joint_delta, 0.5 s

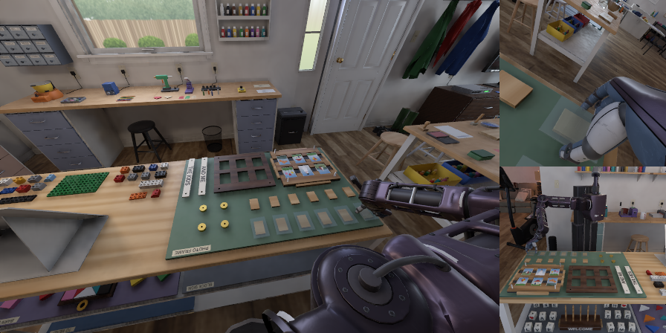R joints 74 120 -115 107 41 -62 138, 121 -628 32, 18 -11 -98, -52 -85 0, 36, tips 12 5 105, 13 70 105, 5 36 59, -8 34 53, -18 33 48. Torso joints 637. Base. Camera 114 -57 567, 59 -48 -65, -63 -77 0

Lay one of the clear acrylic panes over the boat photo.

R481472616479563433438485t501504500i500497500m500500499r499501498l500500499 B500500500
